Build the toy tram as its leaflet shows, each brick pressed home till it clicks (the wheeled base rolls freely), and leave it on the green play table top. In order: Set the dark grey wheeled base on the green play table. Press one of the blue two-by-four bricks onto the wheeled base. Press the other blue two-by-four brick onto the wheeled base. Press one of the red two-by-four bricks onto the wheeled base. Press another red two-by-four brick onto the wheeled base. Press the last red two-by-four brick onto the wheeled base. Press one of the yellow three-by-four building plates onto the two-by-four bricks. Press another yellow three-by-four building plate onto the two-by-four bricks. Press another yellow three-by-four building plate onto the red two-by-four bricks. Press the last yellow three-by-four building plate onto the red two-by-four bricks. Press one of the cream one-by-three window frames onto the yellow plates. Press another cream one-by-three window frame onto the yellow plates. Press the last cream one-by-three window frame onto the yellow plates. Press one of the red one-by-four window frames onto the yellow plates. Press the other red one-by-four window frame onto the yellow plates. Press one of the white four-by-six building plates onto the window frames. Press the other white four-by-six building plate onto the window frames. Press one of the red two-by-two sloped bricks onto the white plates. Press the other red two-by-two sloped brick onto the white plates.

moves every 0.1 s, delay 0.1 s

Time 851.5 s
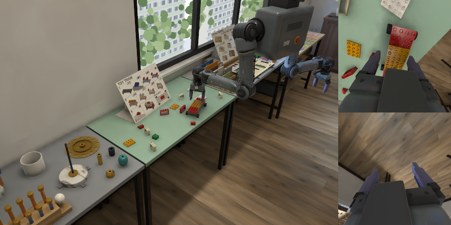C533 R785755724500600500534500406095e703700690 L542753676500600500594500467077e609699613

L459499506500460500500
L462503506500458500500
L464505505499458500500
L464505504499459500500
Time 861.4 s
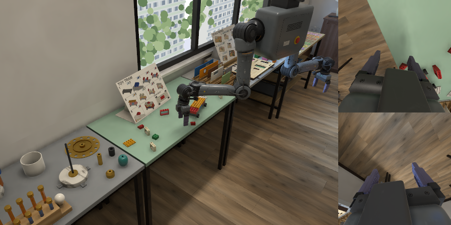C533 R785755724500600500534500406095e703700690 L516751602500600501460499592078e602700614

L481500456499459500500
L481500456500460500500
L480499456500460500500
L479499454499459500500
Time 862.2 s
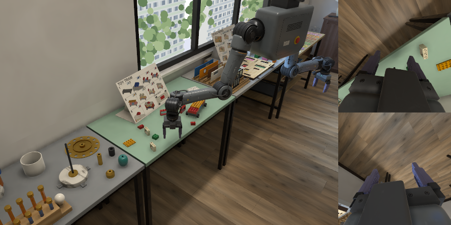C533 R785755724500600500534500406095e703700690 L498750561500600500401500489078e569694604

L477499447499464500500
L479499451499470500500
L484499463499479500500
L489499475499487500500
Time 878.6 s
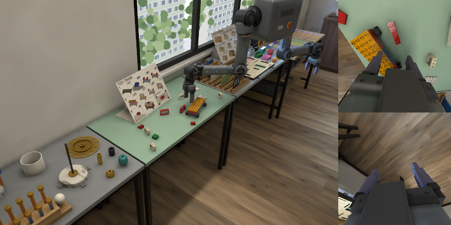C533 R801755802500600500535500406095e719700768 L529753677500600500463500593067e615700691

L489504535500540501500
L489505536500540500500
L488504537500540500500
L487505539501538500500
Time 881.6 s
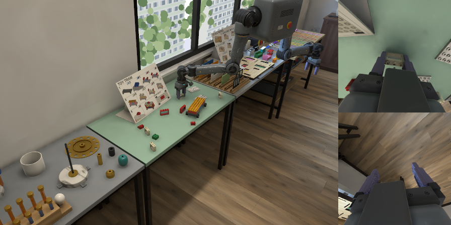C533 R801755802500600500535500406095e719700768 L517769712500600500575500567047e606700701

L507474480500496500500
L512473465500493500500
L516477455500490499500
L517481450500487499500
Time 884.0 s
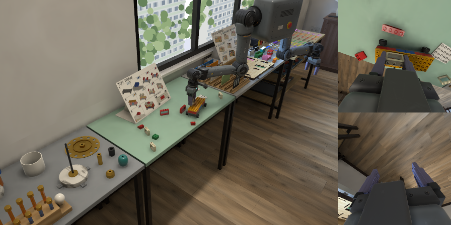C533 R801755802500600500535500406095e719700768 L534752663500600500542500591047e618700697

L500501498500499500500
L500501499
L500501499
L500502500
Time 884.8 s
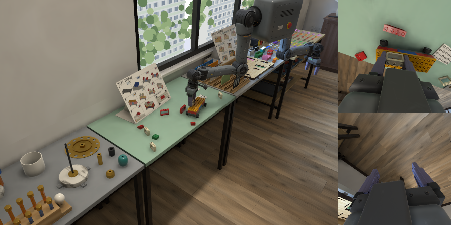C533 R801755802500600500535500406095e719700768 L534753663500600500542500591047e617700697

L503508502
hold
L503507501
hold
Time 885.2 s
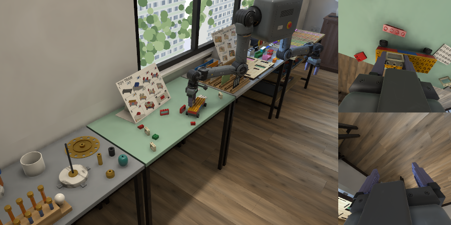C533 R801756802500600500535500406095e719700768 L534754663500600500542500591047e617700697

hold
hold
hold
hold
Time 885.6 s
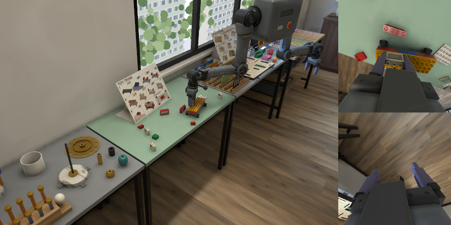C533 R800756802500600500535500406095e719700768 L534754663500600500542500591047e617700697

L501503501
L500501501500500499510
L500500500
hold
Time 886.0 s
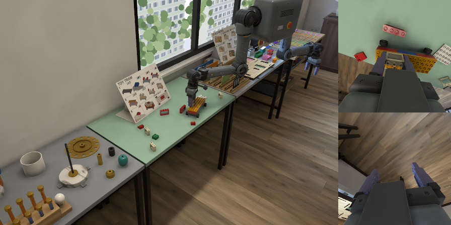C533 R801755802500600500535500406095e719700768 L534754663500600500542500591047e617700697

hold
hold
hold
L500498500
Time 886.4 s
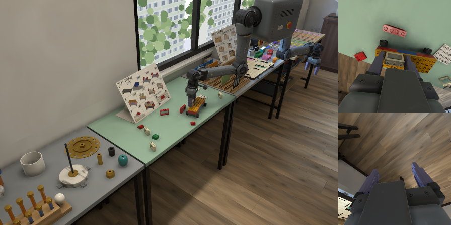C533 R801755802500600500535500406095e719700768 L534754663500600500542500591057e617700697

L500489500
L499479499500500501510
L494475495
L487477489
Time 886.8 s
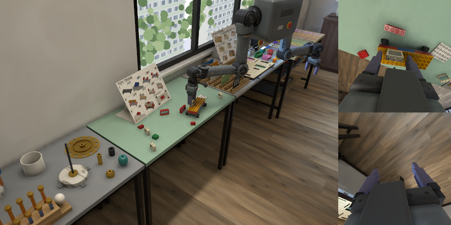C533 R801755802500600500535500406095e719700768 L533748662499600500542500591067e617700696

L474487478
L463498469500498499500
L459507466500485500500
L461512467500471500500
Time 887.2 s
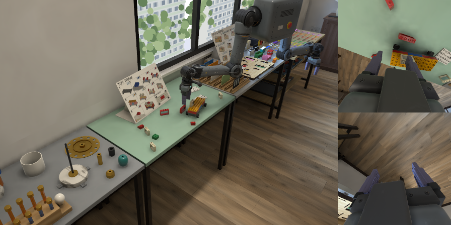C533 R801755802500600500535500406095e719700768 L521744651500600500538500593067e605700690

L466516471500463500500
L469518474500459500500
L470519475499459500500
L471519475499462500500
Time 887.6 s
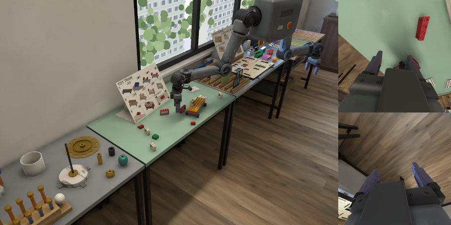C533 R801755802500600500535500406095e719700768 L506751639500600501482499598067e585694683

L476515479499471501500
L483511485499482501500
L493507493499491500500
hold
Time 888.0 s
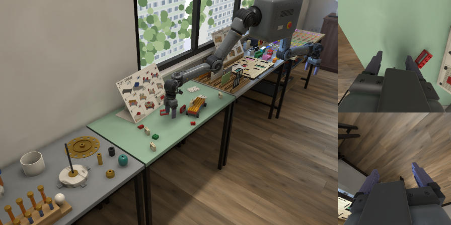C533 R801755802500600500535500406095e719700768 L496757630500600500447500585067e569685679

L500501500
hold
hold
B500501500
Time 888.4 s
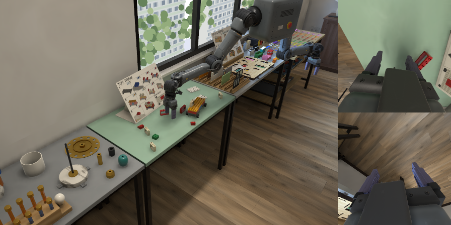C533 R801755802500600500535500406095e719700768 L496757630500600500446500584067e568684679

B497506500
B491514500
B484524500
B477533500
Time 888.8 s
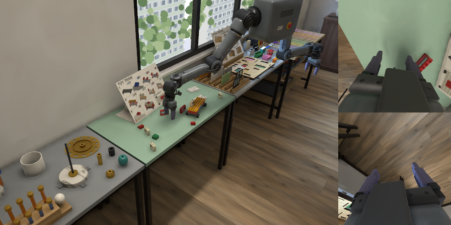C533 R799755798500600500535500406095e718700765 L495758627500600500446500584067e567685676

B473540500
B469546499
B466550499
B465553500
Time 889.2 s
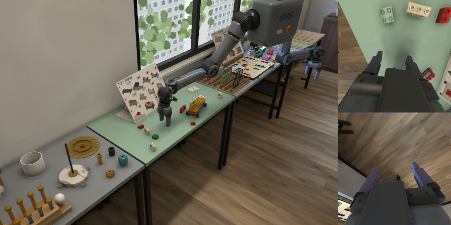C533 R791755777500600500534500406095e711700745 L487757606500600500447500585067e559685657

B465553500
B466551500
B469547500
B472542500
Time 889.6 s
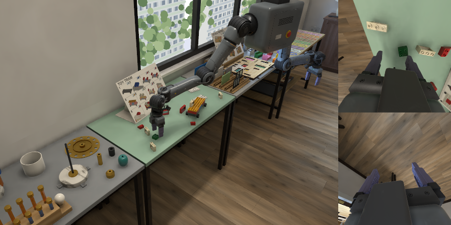C533 R781755750500600500534500406095e701700719 L476757579500600500447500584067e549685631

B477535499
B482526499
B488517500
B495508500
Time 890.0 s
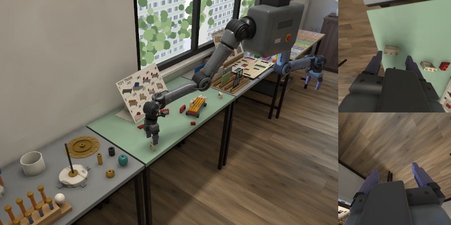C533 R775756733500600500534500406095e694700701 L470757563500600500447500585067e542684613

hold
hold
hold
hold
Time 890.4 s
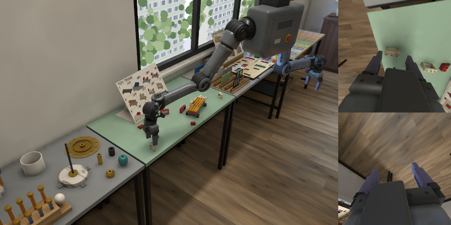C533 R775755733500600500534500406095e693700699 L470757563500600500447500585067e541684611

hold
hold
hold
hold
L503507498
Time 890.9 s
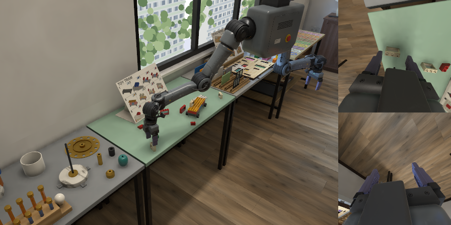C533 R775755733500600500534500406095e693700699 L470757562500600500447500585067e541685611

L505515497
L504521498
L501523499500499500479
L499518500
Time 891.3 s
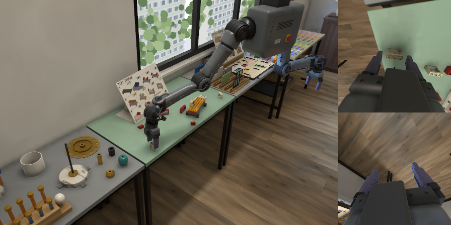C533 R775755733500600500534500406095e693700699 L471763561500600500447500585067e541684611

L500511501
hold
L500501500
hold
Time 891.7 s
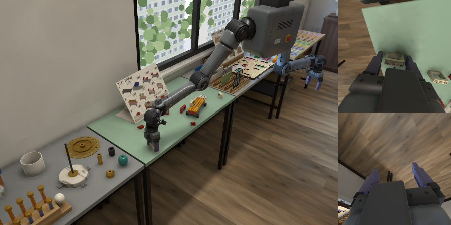C533 R775755733500600500534500406095e693700699 L471769562500600500446500584058e539683610

L499500500500500500460
L500500500500500500490
L501500500500500500490
L501500500500500500490
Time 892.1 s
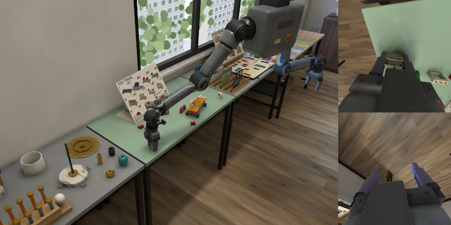C533 R775755733500600500534500406095e693700699 L471769562500600500446500584047e539682610

L500500500
hold
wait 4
Le505503497
Le509505495
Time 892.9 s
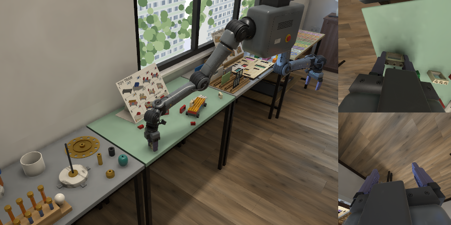C533 R775755733500600500534500406095e693700699 L471769562500600500446500584047e539683610

Le509505495
L501496501
L501486503e512508501
L504477511
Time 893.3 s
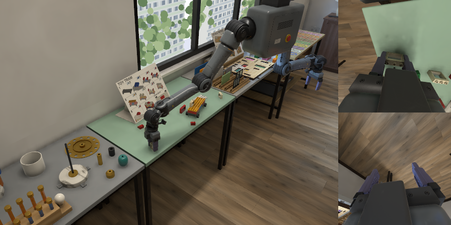C533 R775755733500600500534500406095e693700699 L471768562500600500446500584047e543685609

L512473528
L519475545
L523482554
L525487555
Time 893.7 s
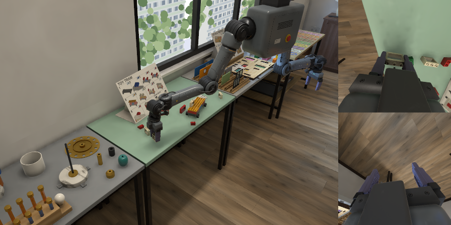C533 R774755733500600500534500406095e693700699 L476757573500600499446500584047e555693616

L526489556
L527491556501501499500
L528492556501503499500
L529492555501506500500
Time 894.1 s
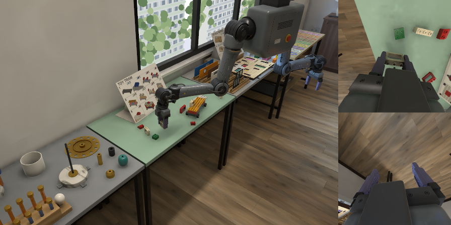C533 R775755733500600500534500406095e693700699 L487751598500600499446500584047e573699623

L530491554501511500500
L531491554500515500500
L532491553500518500500
L533491552501521499500
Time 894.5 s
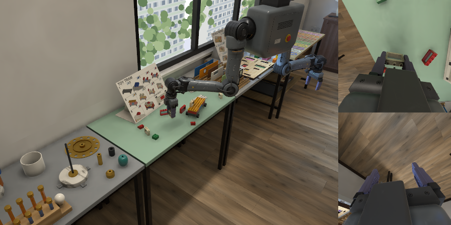C533 R775755733500600500534500406095e693700699 L499747622499600499460500592047e589700624

L534491552501523499500
L534492552500523500500
L535492551500523500500
L536493550501523499500
